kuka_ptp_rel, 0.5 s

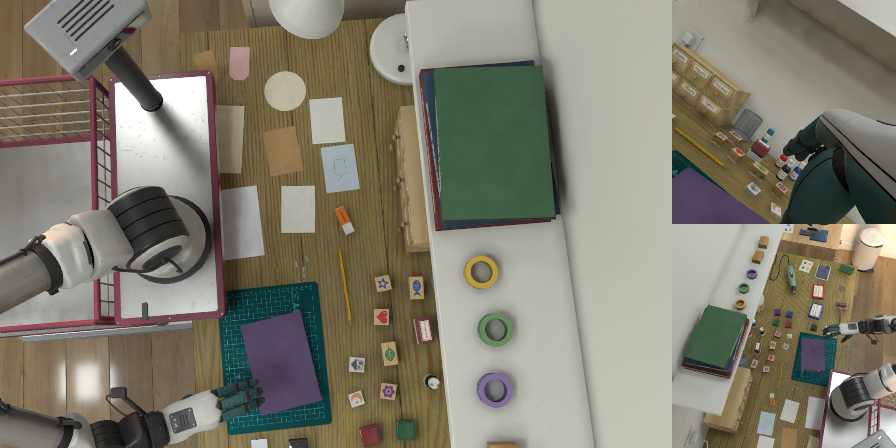R joints -27 -48 -119 137 32 45 -135, 383 -403 169, 48 11 -87, 84 20 50, 96, tips 15 -13 123, 21 102 125, 4 106 125, -13 107 122. Camera 589 -298 1376, 1 16 -99, 100 -8 0

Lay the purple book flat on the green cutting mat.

END
